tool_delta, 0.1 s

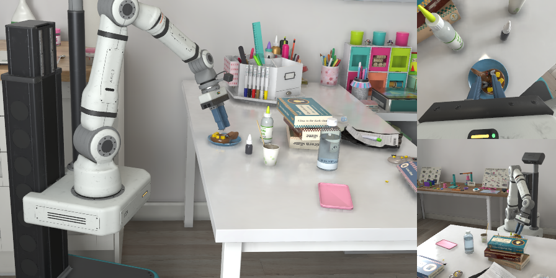R 76 605 1927, 38 90 -22, -51 1 -86, 23. Base. Camera 662, 1 32 95, 100 -4 0

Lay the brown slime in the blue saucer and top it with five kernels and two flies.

R495500511500500500496 B500500500
